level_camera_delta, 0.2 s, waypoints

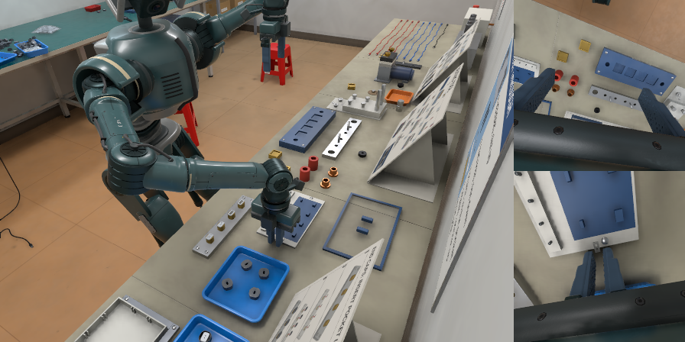R 24 705 641, -1 100 1, 86 1 -51, 12. L 40 403 1092, 0 100 0, 39 0 92, 110. Base. Camera 725, -2 60 80, 100 3 0

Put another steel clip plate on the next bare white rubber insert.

R500502500 L500500500
